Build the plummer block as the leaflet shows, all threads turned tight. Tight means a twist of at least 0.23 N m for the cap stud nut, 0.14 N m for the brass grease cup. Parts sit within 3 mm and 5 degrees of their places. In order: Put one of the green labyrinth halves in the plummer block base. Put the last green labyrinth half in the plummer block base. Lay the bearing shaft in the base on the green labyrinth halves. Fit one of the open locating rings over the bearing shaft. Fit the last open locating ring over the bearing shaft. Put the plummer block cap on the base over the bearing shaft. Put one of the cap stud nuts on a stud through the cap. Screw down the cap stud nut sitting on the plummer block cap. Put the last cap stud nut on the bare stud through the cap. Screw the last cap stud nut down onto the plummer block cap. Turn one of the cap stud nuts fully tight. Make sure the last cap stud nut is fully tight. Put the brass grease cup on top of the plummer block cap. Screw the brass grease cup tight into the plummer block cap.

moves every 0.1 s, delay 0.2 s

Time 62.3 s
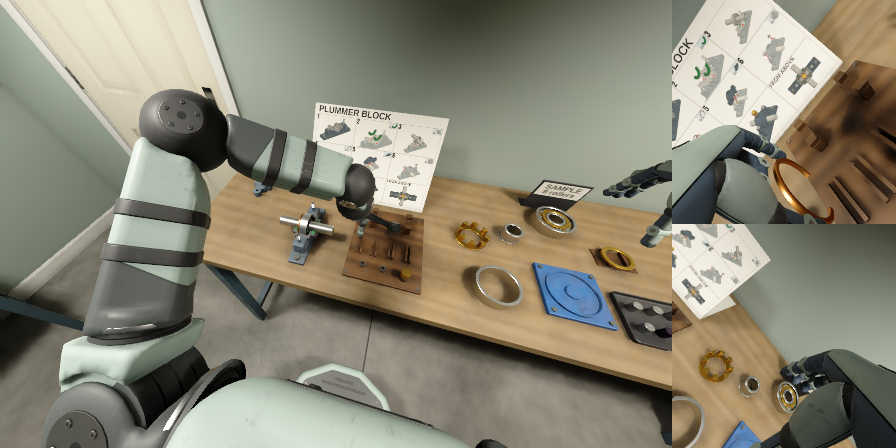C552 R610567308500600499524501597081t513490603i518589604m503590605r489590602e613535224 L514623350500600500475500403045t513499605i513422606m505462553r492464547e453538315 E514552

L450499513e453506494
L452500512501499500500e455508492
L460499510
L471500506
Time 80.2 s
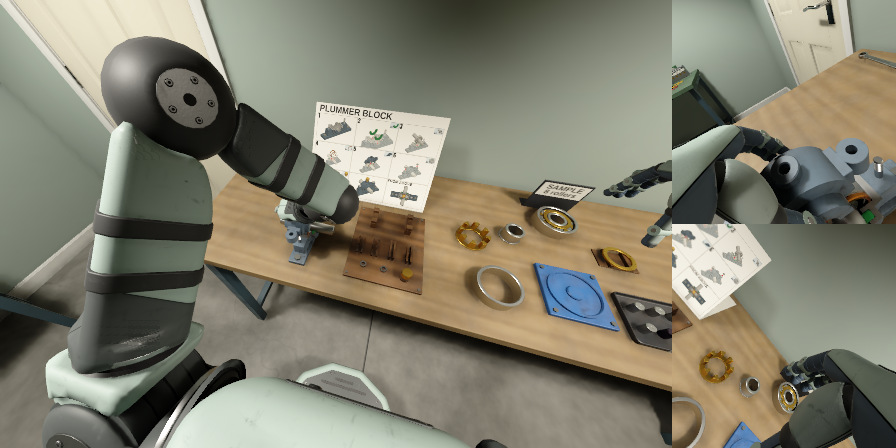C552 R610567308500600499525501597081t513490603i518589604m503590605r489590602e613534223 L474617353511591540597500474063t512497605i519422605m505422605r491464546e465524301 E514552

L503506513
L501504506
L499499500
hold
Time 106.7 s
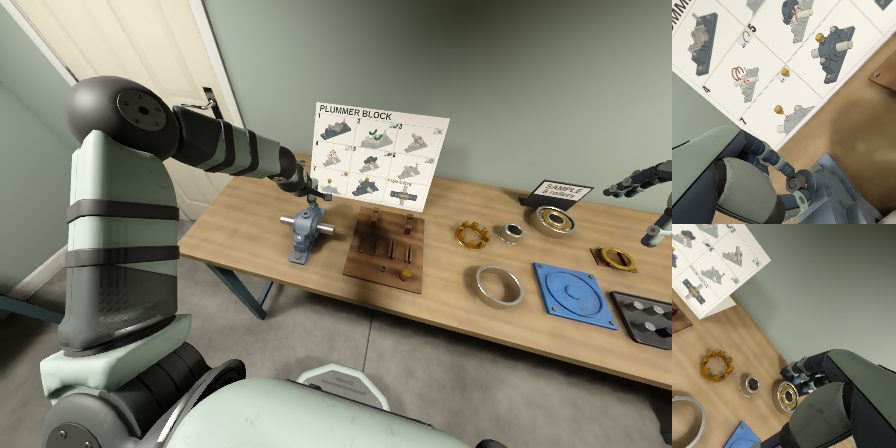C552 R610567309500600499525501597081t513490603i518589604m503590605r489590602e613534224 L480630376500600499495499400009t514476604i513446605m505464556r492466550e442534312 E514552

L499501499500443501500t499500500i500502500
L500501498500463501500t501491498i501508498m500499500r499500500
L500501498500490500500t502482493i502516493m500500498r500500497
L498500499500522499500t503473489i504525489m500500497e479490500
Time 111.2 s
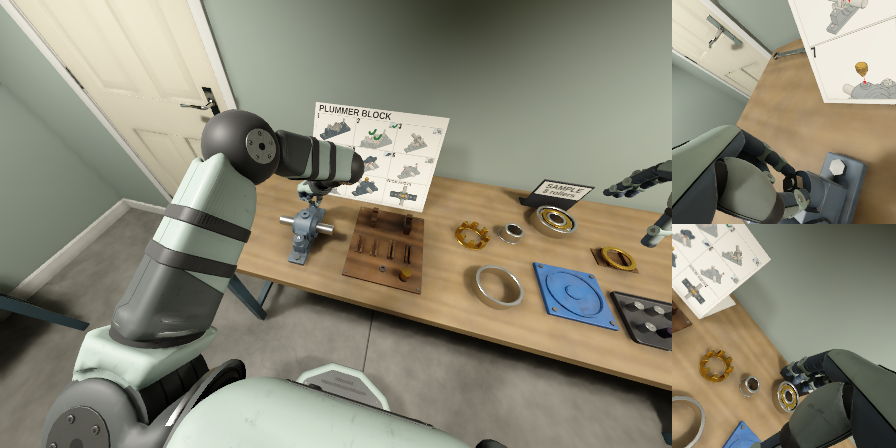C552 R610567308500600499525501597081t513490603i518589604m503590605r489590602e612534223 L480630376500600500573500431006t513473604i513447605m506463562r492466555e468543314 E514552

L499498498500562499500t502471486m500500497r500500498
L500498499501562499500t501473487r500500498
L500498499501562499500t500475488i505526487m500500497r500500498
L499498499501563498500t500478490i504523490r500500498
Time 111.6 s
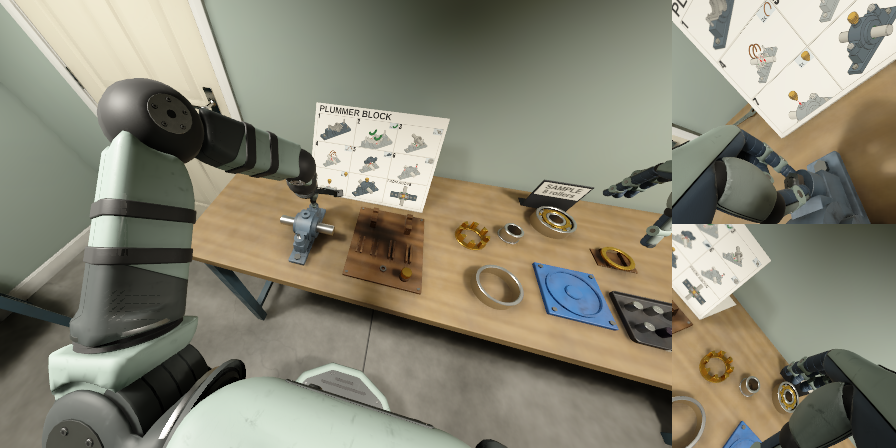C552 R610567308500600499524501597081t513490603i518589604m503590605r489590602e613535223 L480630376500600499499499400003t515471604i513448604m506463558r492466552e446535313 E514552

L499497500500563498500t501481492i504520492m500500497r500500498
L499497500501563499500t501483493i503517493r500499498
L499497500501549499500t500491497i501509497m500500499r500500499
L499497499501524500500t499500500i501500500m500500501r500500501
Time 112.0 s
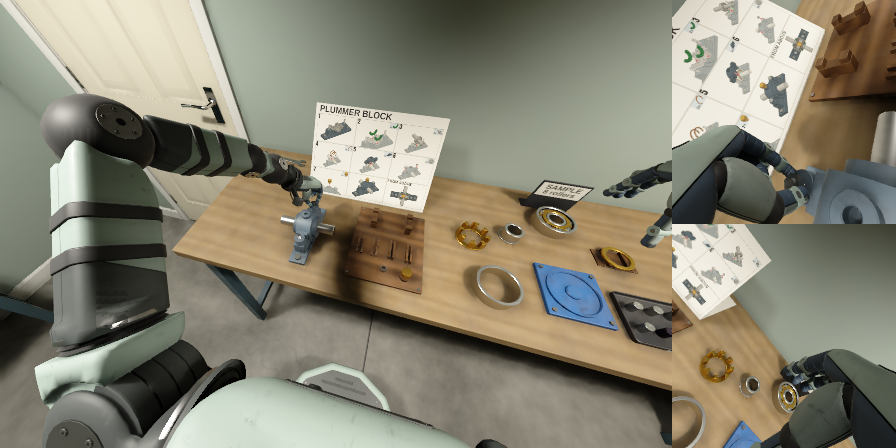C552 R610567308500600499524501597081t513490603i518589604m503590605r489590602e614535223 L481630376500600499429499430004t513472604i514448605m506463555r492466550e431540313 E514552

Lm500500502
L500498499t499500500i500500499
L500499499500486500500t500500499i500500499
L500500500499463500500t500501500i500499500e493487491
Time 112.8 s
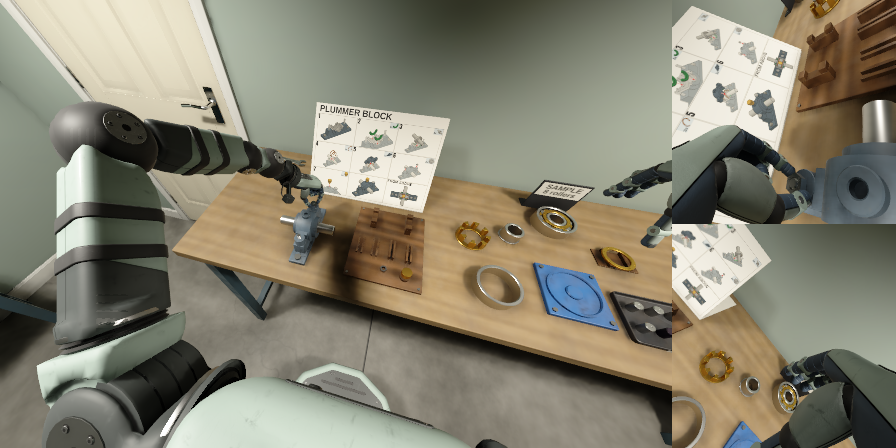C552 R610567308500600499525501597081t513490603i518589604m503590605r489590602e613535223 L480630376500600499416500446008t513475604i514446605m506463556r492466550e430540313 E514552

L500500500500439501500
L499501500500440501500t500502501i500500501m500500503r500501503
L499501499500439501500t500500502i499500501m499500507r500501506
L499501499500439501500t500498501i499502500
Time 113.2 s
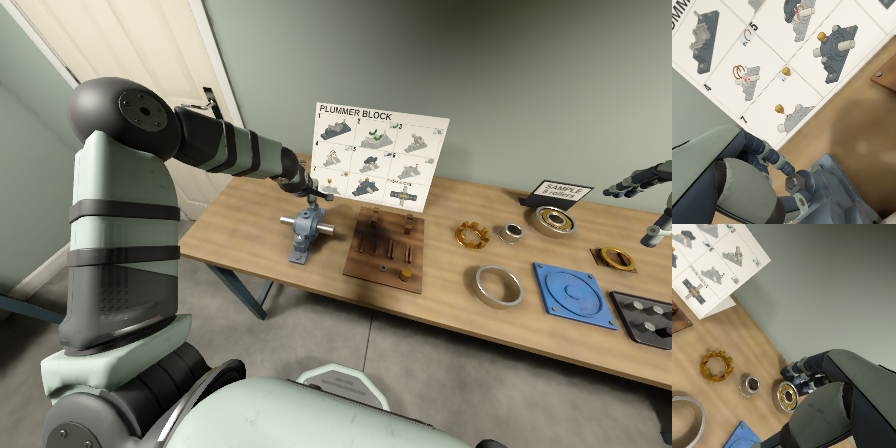C552 R610567309500600499525501597081t513490603i518589604m503590605r489590602e613535224 L480630376500600499497499400010t513476603i514445605m506463556r492466550e445534313 E514552

L500500498500452501500t500496500i500504500
L500500498500476500500t500495499i500505499m500500501
L498500498499507500500t501485495i502515495m500500498r500499498
L498500498499536500500t502476490i504524489m500500497r500500497
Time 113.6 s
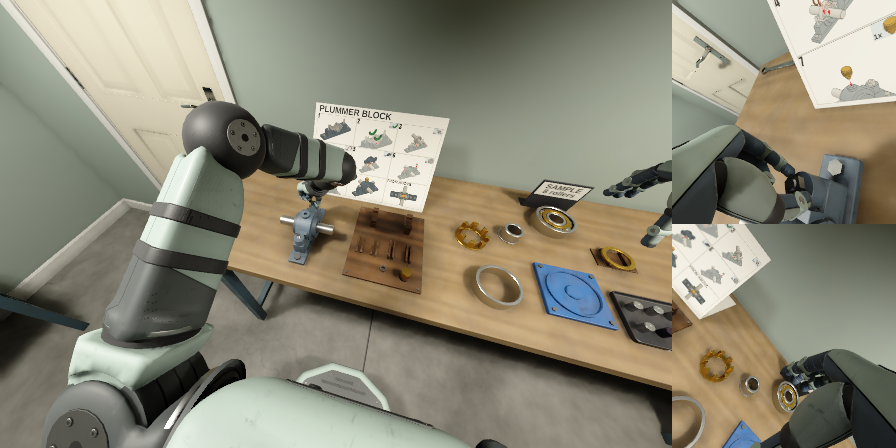C552 R610567308500600499525501597081t513490603i518589604m503590605r489590602e613535224 L480630376500600501570500429008t513476605i513446605m505463562r492467555e466542315 E514552

L498499498500554500500e451479497
L499499498500560499500t501476490i504524489m500500497r500500498
L499499499500562499500r500500498
L500499499500561498500i503524489m500500497r500500498
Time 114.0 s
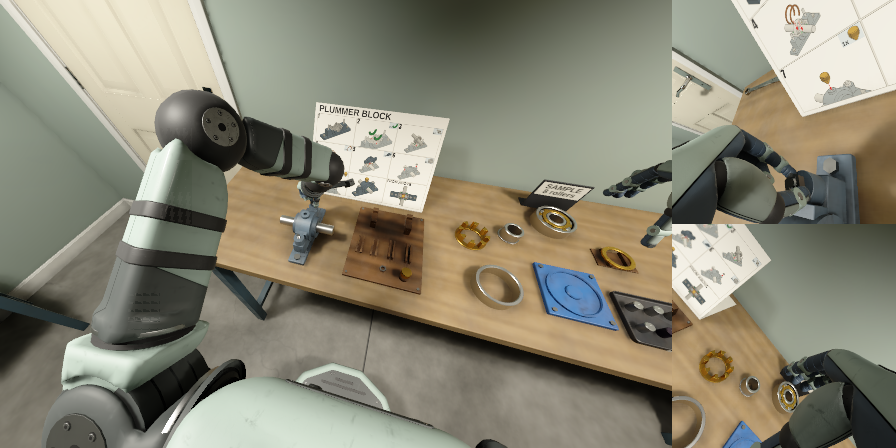C552 R609567308500600499524501597081t513490603i518589604m503590605r489590602e613534224 L480630376499600500539500408004t514472604i514448605m505463560r492466553e457537314 E514552

L500499499500562498500t502478491i502522490r500500498
L499498499501562499500t503480492i502520492m500500497r500500498
L499498499501562499500t503483493i502517493r500500498
L499498500501562499500t502485494i502515494m500500498r500500498
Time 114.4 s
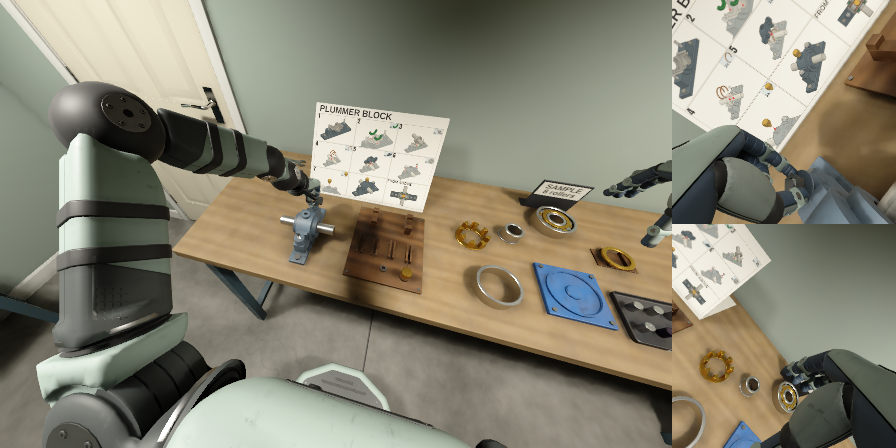C552 R610567308500600499524501597081t513490603i518589604m503590605r489590602e613535223 L481630376500600499454499411004t512472604i514449605m505463557r492466551e435536312 E514552

L498498500501549499500t500492498i501508498r500500499
L499498499500524499500t499500500i501500500m500500501r500500501
Li500499500
L499498499500500500500t498500500
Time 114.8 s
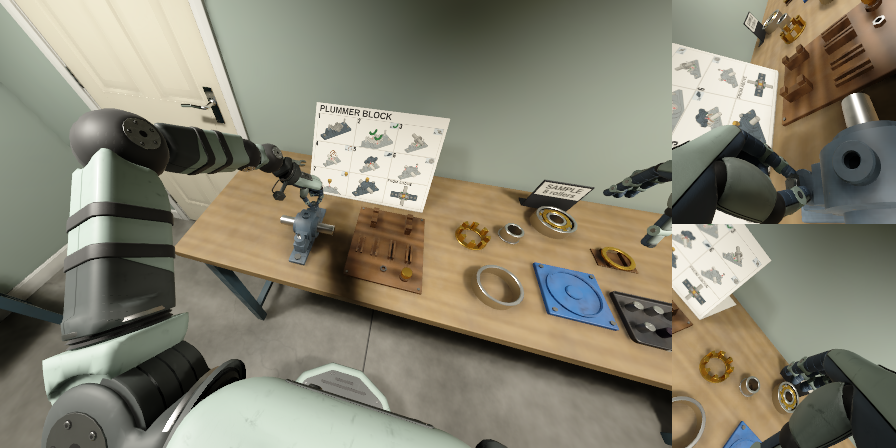C552 R610567308500600499525501597081t513490603i518589604m503590605r489590602e613535223 L480630376500600500403500474004t515473604i513448605m505463555r492466549e432545316 E514552

Lt499500500
Lt499501500i500500499
Lt499503499i500498499
Lt499503499
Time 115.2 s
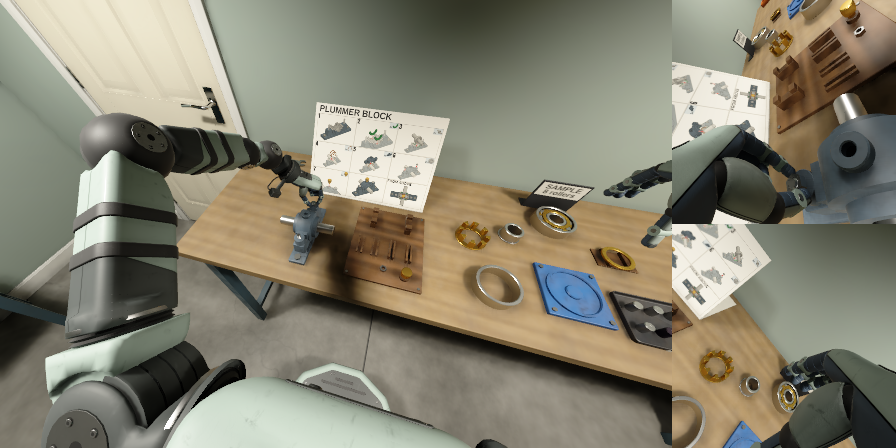C552 R610567308500600499525501597081t513490603i518589604m503590605r489590602e613535223 L480630376500600500402500480007t514474604i513446605m505463556r492466550e432546317 E514552

L499500499500496500500i500498500
L500500498500479500500t500502501m500500502r500500502
L500500498500460500500i500499501m500501503r500500504
L500499498500451500500m500502503r500500504e497482489
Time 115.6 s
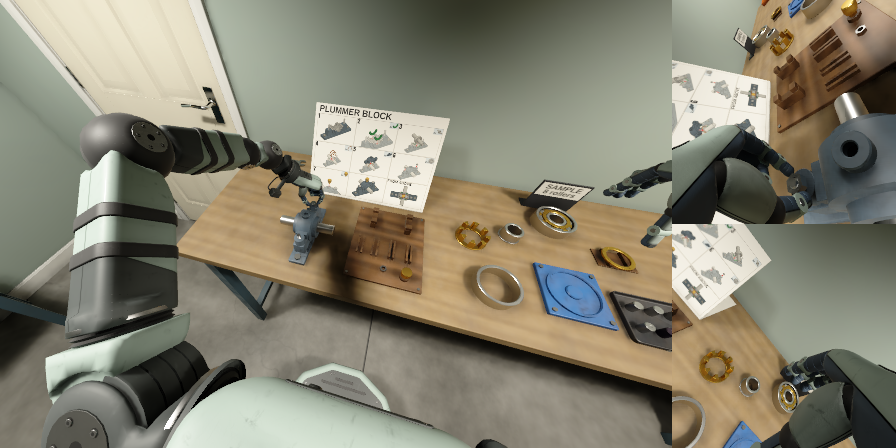C552 R610567308500600499525501597081t513490603i518589604m503590605r489590602e613535223 L480630376500600500402500479010t513477604i513444604m505463556r492466550e432545316 E514552

L500499498500449501500m500501503r500500503
L499500499500448501500m500500502r500500502
L499500500500448501500
L500500500500449500500m500499502
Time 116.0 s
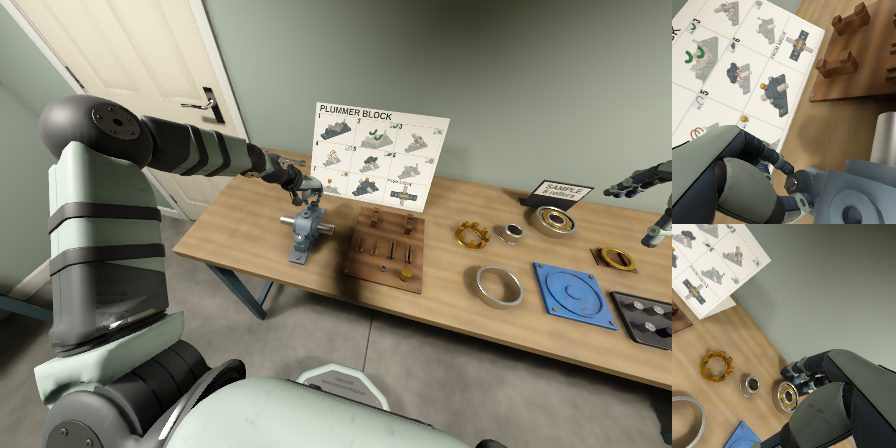C552 R610567308500600499525501597081t513490603i518589604m503590605r489590602e614535224 L481630376500600499435500424012t513478605i513443605m505465559r492466554e431538312 E514552

L500500500500448500500
L499500500500448501500
L499500500500448501500t500498500i500502500m500499501
L499500499500447501500t500495500i500505500
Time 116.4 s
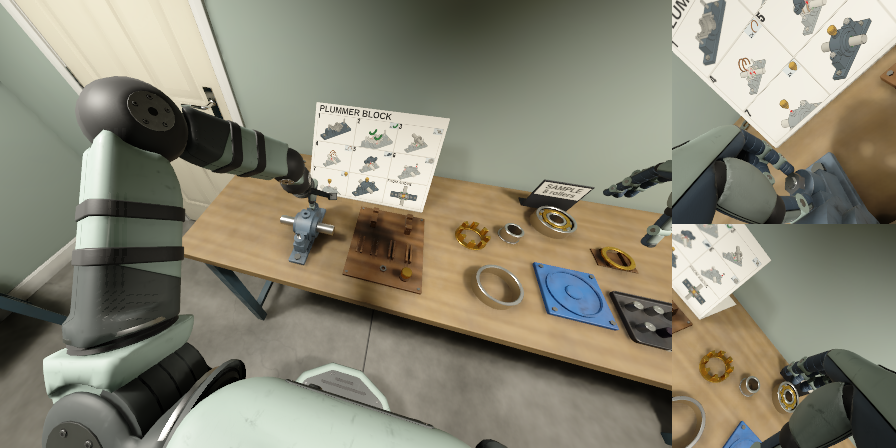C552 R610567309500600499525501597081t513490603i518589604m503590605r489590602e613534224 L480630376500600500504500400012t513478605i513443605m505464561r492467555e447534313 E514552

L500501499500451500500
L500501498500469500500t500494499i500505499
L498500499500493500500t501485495i502514495m500500498r500499498
L497500499499523500500i502515495m500500497r500500497e479490500
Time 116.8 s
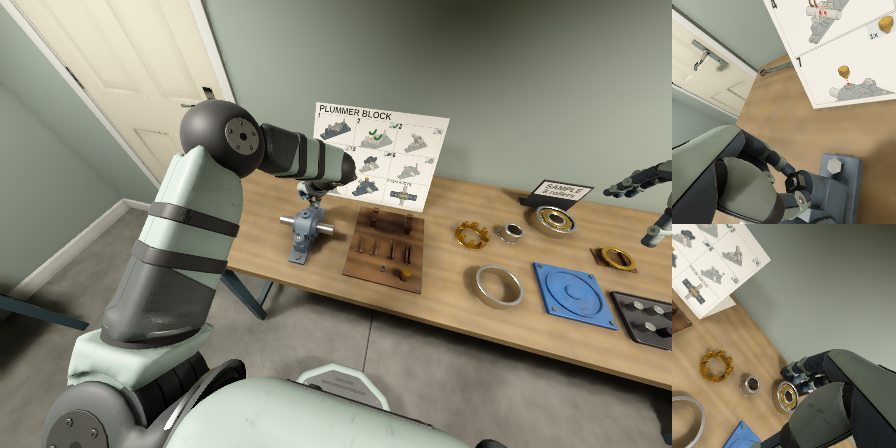C552 R610567308500600499525501597081t513490603i518589604m503590605r489590602e613534224 L480630376500600500570500429008t513475605i513446606m505463562r492466555e467542315 E514552

L497500499500547500500i502514496
L498500498500559499500i502513496m500500497r500500498
L499500498500562499500t499486495i502514495r500500498
L499499499500562499500t499485495i503516494m500500497r500500498
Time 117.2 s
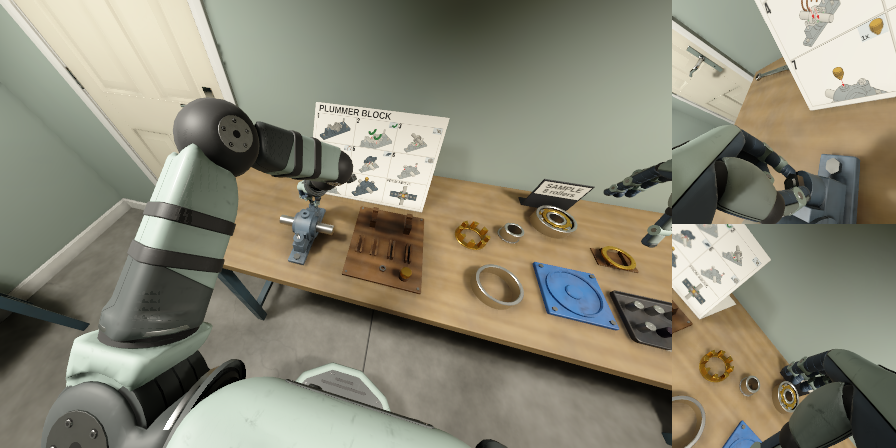C552 R609567308500600499525501597081t513490603i518589604m503590605r489590602e612534224 L480630376499600500552500414005t514472604i513448605m505463560r492466553e460539314 E514552

L499499499500563498500r500500498
L500499499500563498500t498486495i503515494m500500497r500500498
L499499499501563499500t498487495i502513495r500500498
L499499499501563499500t498488496i502512496m500500498r500499498
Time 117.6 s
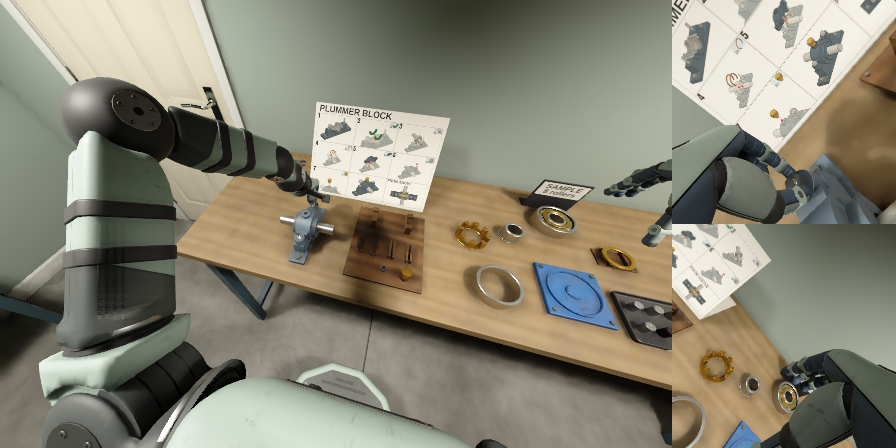C552 R610567308500600499524501597081t513490603i518589604m503590605r489590602e613534224 L480630376499600499467499406004t515472604i513448605m505463557r492466550e438535312 E514552

L499498500501559499500t499491497i501509497
L499498500500537499500t500497499i501503499m500500501r500500501
Lt501500500i501500500
L499498499t500501500i500499500
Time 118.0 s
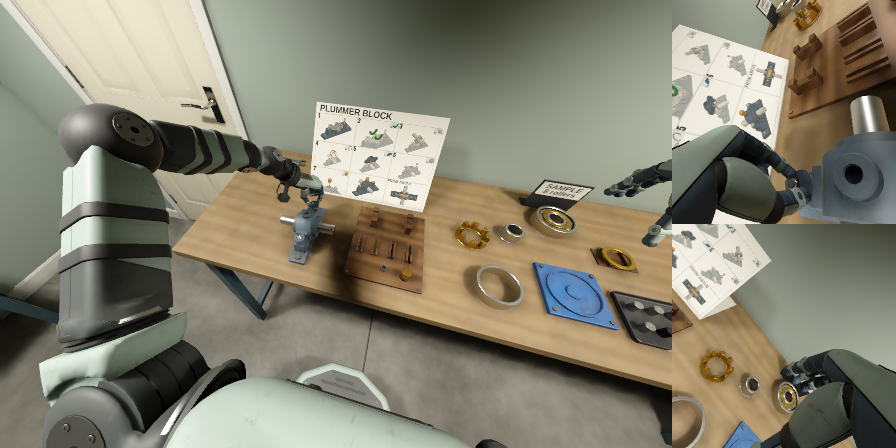C552 R610566308500600499525501597081t513490603i518589604m503590605r489590602e613534224 L481630376500600500406500466005t514473604i513448605m506463554r492465548e431543315 E514552

L499499499501495500500i500499500
L500499499500475500500t499501500i500499500
L500500499499454500500t499502500i500498500e494482489
L500499498500443501500t499502500
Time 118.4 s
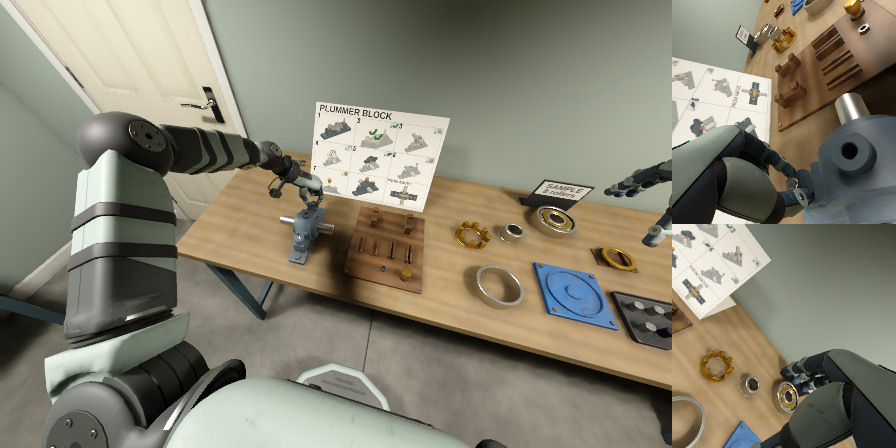C552 R610566308500600499525501597081t513490603i518589604m503590605r489590602e613534223 L480630376500600500403500475007t515475604i513446605m506463555r492466550e431545316 E514552

L499500498500440501500t500502500i500499500
L500500499500440501500
L500500500500439501500m500500501r500500501e546494503
L500501500500440501500
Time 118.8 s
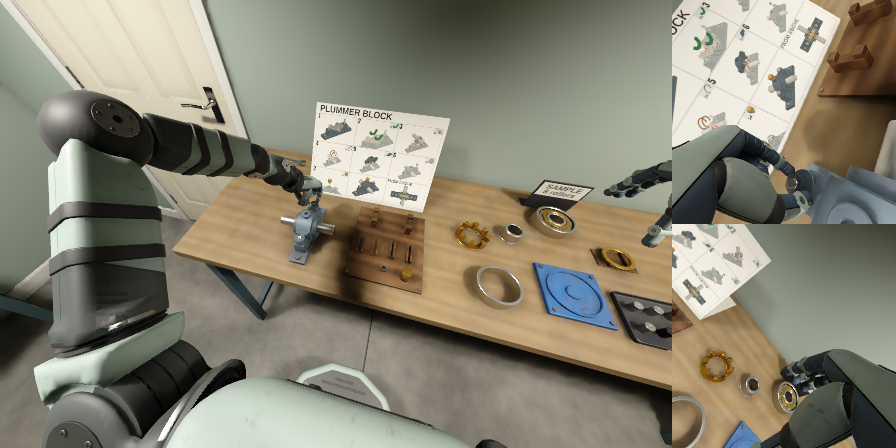C552 R610567308500600499525501597081t513490603i518589604m503590605r489590602e614534224 L480630376500600499446499416011t513477604i513444605m506463556r492466550e433537312 E514552

L499501500500439501500t499498500i499500500m500500507r500500506
L500501499500439501500t499496500i499503500
L500501499500443501500
L500501498500463500500t500499500i500501500
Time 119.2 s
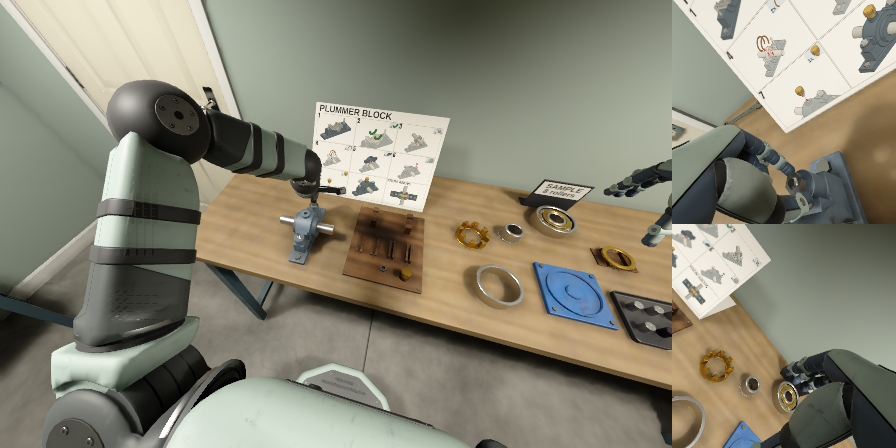C552 R610567309500600499525501597081t513490603i518589604m503590605r489590602e613534224 L480630376500600500529500404011t513477605i513444605m506463557r492466551e453536314 E514552

L500500498500490500500t501490497i501509497m500500499r500500499
L498500499500522500500t503479492i504519492m500500497r500500497
L498500499500547499500t504472487i505527487
L498500498500559499500t503475489i504523489m500500497
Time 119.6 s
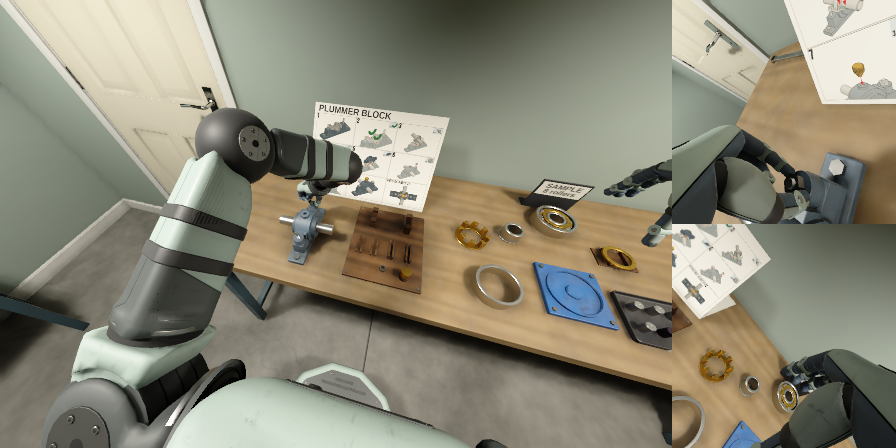C552 R610567308499600499525501597081t513490603i518589604m503590605r489590602e612534223 L480630376500600500573500432007t512474604i513446605m506463562r492466555e467543315 E514552

L499500499500561499500t502475489i503523489m500500497r500500498
L500500499500562499500t502475488i504524488r500500498
L500499499500562499500t502474487i504525488m500500497r500500498e445508499
L500499499500562499500r500500498
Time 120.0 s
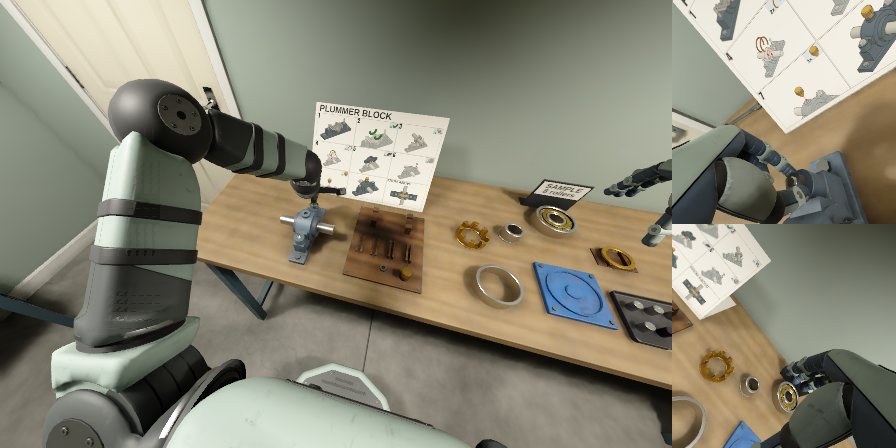C552 R610566308500600499524501597081t513490603i518589604m503590605r489590602e613534224 L480630376500600500507500400004t514472604i514448604m506463559r492466552e448535313 E514552

L499499499501562499500t501476489i504523489m500500497r500500498
L500498499501563499500t501477490i504522491r500500498
L500498499501558499500t500483494i502517494
L500498499501536499500t500494498i500506498m500500501r500500501
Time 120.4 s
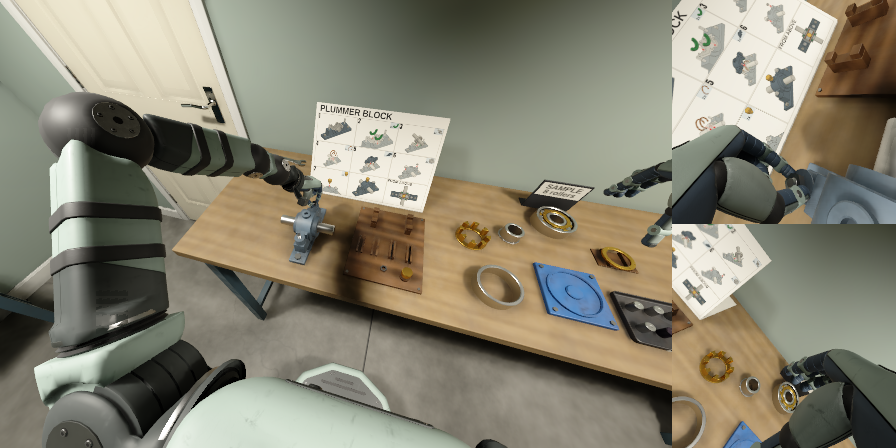C552 R610567308500600499524501597081t513490603i518589604m503590605r489590602e614534224 L481630376500600499436499424004t514472604i513448604m506463556r492466550e431539313 E514552

L499498499500514500500t501500500i500499500
hold
Lt499500500i500499500
L500499499500499500500t499501499
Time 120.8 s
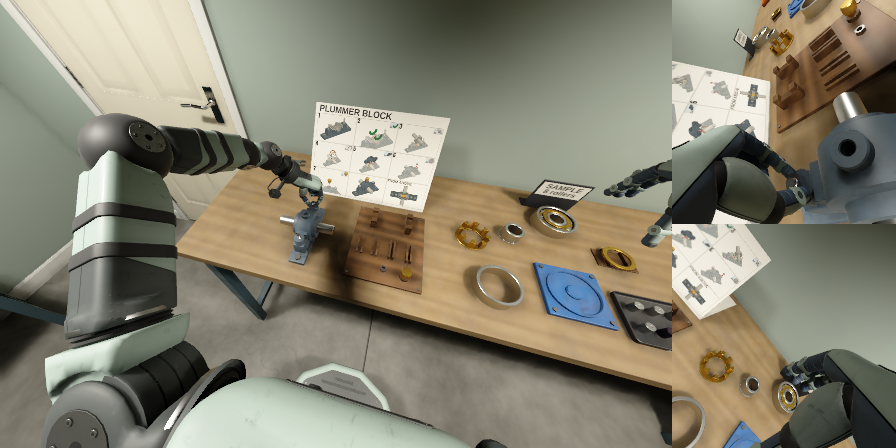C552 R610567308500600499525501597081t513490603i518589604m503590605r489590602e613534223 L480630376500600500402500480005t515473604i513447605m506463555r492466550e431546316 E514552

Lt499502499i500499499
L500500499500496500500
L500500499500479500500
L500499499500460500500
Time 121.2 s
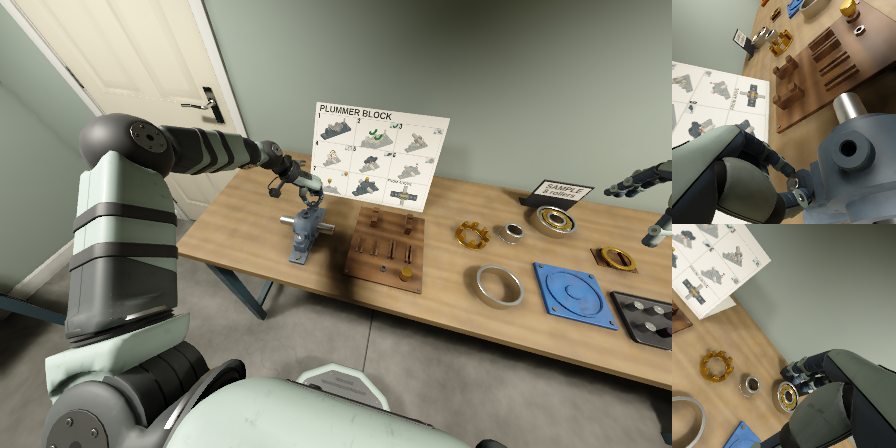C552 R610567308500600499525501597081t513490603i518589604m503590605r489590602e613534223 L480630376500600500402500479008t514475604i513446605m506463556r492466550e432546317 E514552

L499499498500450500500i500501500
L500499498500447501500i500502500e507484493
L500500499500447501500
L500500500500447501500t499498500i500501500m499500506r500500505
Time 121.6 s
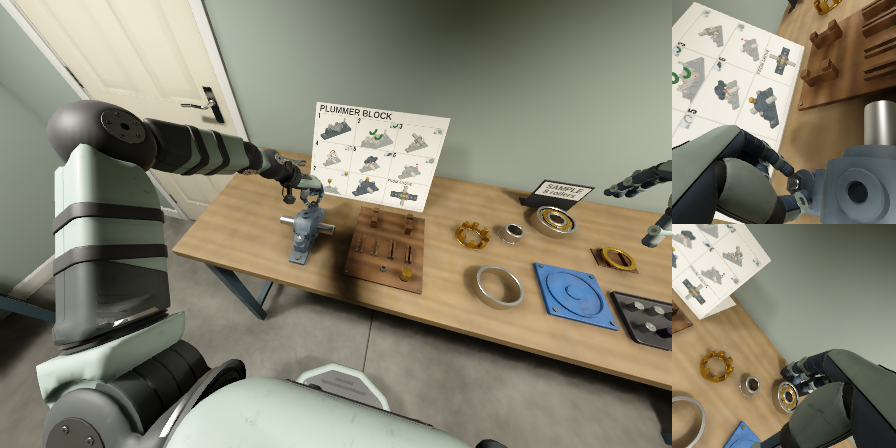C552 R610567308500600499525501597081t513490603i518589604m503590605r489590602e613534223 L480630376500600500417500444010t514476603i513445604m506463556r492466550e430540313 E514552

L499500500500448501500t500492499i501507499m500500504r500500503
L499500499500448500500t500487497i502511497m500500501r500499500
L499500499500447500500t499505501i499497501m500500502r500500502
L499500499500446501500t501499500i500501500m500500503
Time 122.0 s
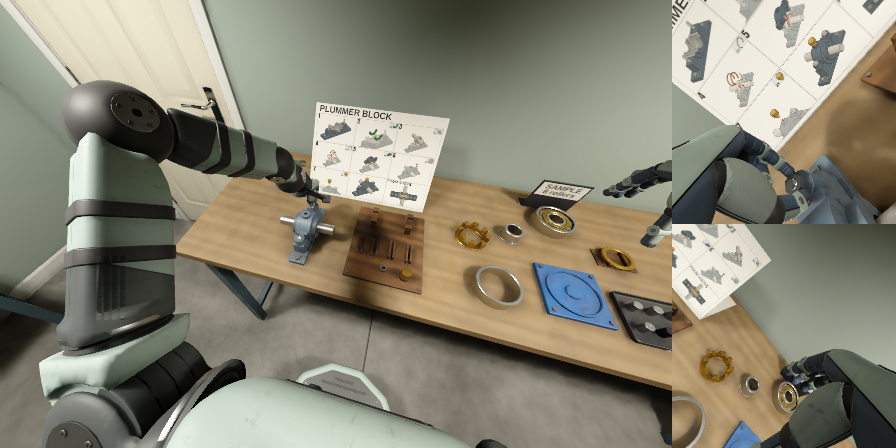C552 R610567308500600499525501597081t513490603i518589604m503590605r489590602e613535224 L480630376500600499488499401007t513474603i513446604m505463559r492466553e442535313 E514552

L498501500500447501500t502485495i502514495m500500502r500500501
L498500500500451501500t504471487i505527487m500500498r500500498
L498500499500469500500t504471486i505527486
L498500498500492500500t504470485i505526486r500500498
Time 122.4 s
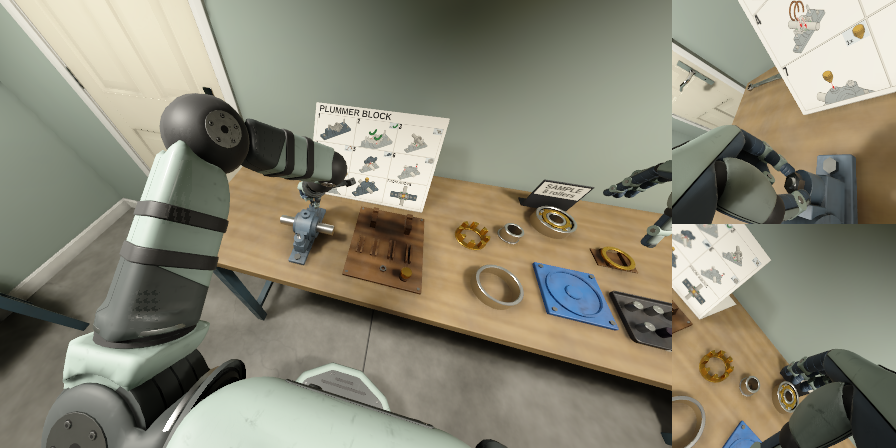C552 R610567308500600499525501597081t513490603i518589604m503590605r489590602e613535224 L480630376500600500560500420007t513474604i513447605m506463561r492466555e463540315 E514552

L495500496500523500500t501475487i505527485m500500497r500500498
L495499495500547500500t499476488i505527486r500500498
L495499494499560499500t499481490m500500497r500500498
L496498492499563499500t497488494i503520490m500500497r500500498
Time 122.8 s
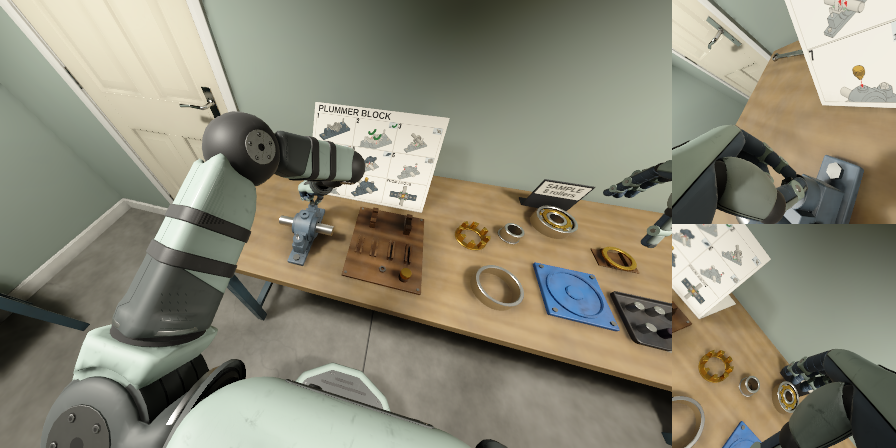C552 R609567308499600499525501597081t513490603i518589604m503590605r489590602e612534222 L480630376500600501571501429000t519461600i514453602m506463558r492466552e466543314 E514552

L497498493500563500500t496493497i503516493r500500498e436494496
L497498493501563500500t494499500i501511496m500500498r500500498e441505497
L495498495501563499500t494503502i501506498m500499498r500499498
L493498497501563499500t494506503i500503499
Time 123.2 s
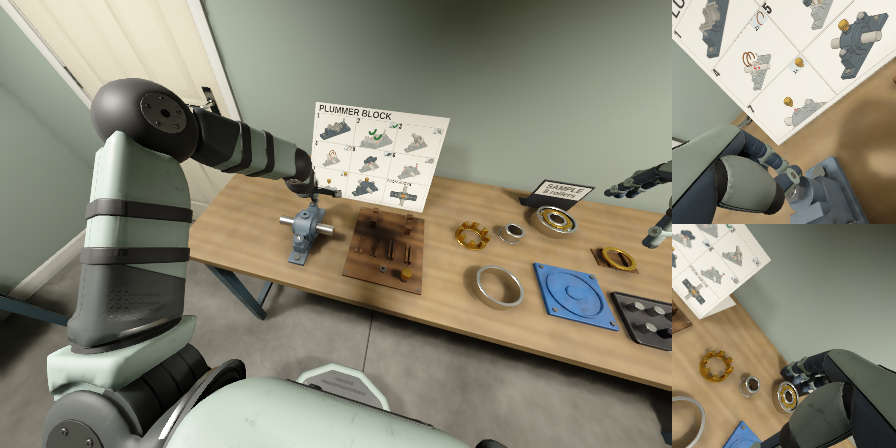C552 R609567308500600499524501597081t513490603i518589604m503590605r489590602e613535222 L481630376500600499492499400000t520456599i515455603m506463554r492466549e443535312 E514552

L493499499501563499500t494508503i500501500
L493499500501559499500t494509503i500499500r499499500
L493500501501538499500t494512504i500497501m500500502r500500502
Lt493516504i499494501m500501506r500501505
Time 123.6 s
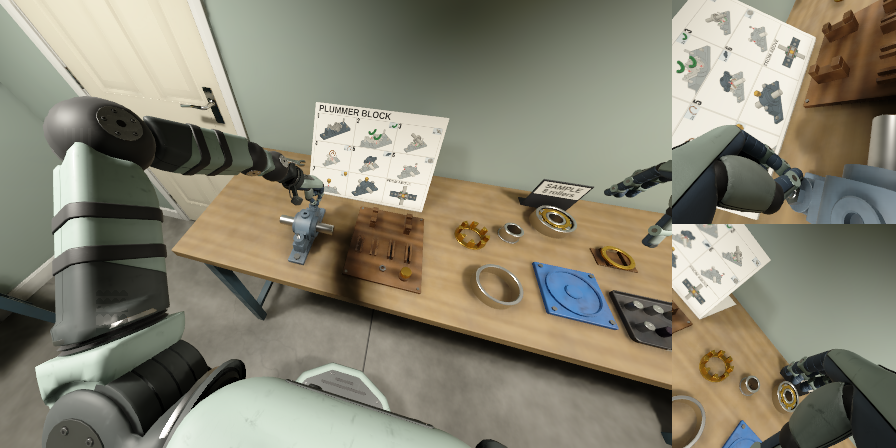C552 R610567308499600499524501597081t513490603i518589604m503590605r489590602e613534224 L481630375499600499424499435000t519457600i514454603m506462553r492465547e430541314 E514552

Lt493520505i499491501m500500506r500502506
L494501502501495499500t492521505m500501504r500502506
L495502502501475500500t490520504m500500502r500500504
L497503502500454500500t490517502m500500502
